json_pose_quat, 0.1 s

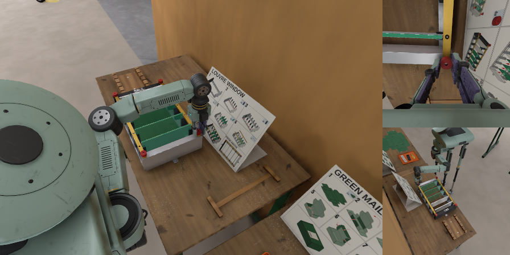R 641 303 117, 0 0 -100, 100 3 0, 24. Base. Camera 283 -302 871, 32 61 -72, 88 -47 0
{"arm": {"position": [0.641, 0.303, 0.117], "rotation": [0.001, -0.697, -0.717, -0.001], "gripper": 0.024}, "base": [0.000, 0.000, 0.000]}

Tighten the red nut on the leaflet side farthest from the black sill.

{"arm": {"rotation": [0.001, -0.859, -0.512, -0.001], "gripper": 0.000}}
